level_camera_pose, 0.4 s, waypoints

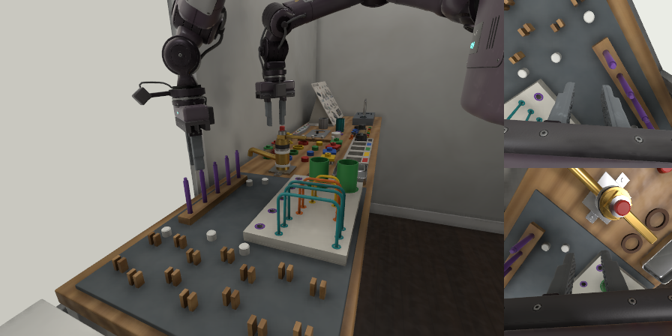R 68 137 817, 0 100 0, 95 0 32, 32. L -128 166 531, 1 100 -1, -42 1 91, 33. Base. Camera 327, -2 33 94, 100 5 0
R517534454500600500595500532032 L468542383501600499458501591033 B500500500

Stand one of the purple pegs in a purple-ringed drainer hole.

L459546388500600500444500583032
